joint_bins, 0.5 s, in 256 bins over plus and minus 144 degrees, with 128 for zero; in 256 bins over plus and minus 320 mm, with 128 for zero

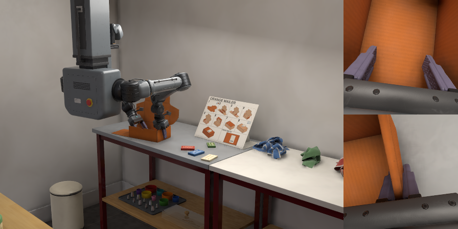R joints 97 25 -119 104 -58 -18 -15, 513 -115 27, 32 1 -95, 2 -100 0, 13. L joints 94 36 -125 97 -22 17 -113, 505 62 32, 2 -62 -78, -100 -3 -1, 86. Torso joints 736. Base. Camera -1683 -1735 790, 80 56 -22, 58 -82 0

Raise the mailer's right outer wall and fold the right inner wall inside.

128 128 128 128 128 128 128 0 139 136 129 135 116 129 137 78 128 128 128 128
